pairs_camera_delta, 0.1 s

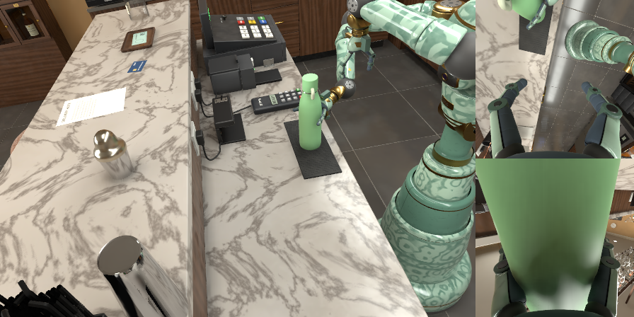R 217 -132 1048, -79 56 -26, 57 50 -66, 83, tips 0 -53 95, 0 53 95. L 304 -223 852, 16 73 67, 95 -30 10, 62, tips 0 36 96, 0 -36 97. Camera 768, -15 -73 -67

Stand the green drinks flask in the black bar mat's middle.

R: position x=+1 y=+0 z=+0 thumb thumb_x=+0 thumb_y=+2 thumb_z=+1 index index_x=+0 index_y=-3 index_z=+1 | L: position x=+0 y=+0 z=+0 thumb thumb_x=+0 thumb_y=+1 thumb_z=+0 index index_x=+0 index_y=+0 index_z=+0
